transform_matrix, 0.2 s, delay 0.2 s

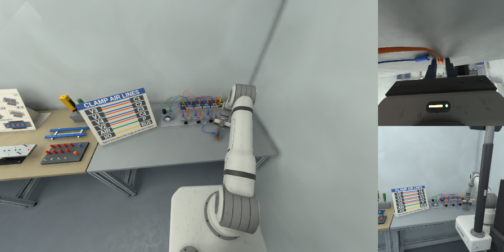R 524 -80 15, -67 33 -66, -44 -90 0, 21. Base. Camera 1 147 755, 65 -3 -76, -4 -100 0
matrix: 0.596 -0.443 -0.670 0.524 -0.292 -0.897 0.332 -0.080 -0.748 -0.003 -0.664 0.015; gripper: 0.021
base: 0.000 0.000 0.000

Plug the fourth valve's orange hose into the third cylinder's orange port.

matrix: 0.598 -0.443 -0.669 0.524 -0.292 -0.897 0.333 -0.080 -0.747 -0.004 -0.665 0.015; gripper: 0.000
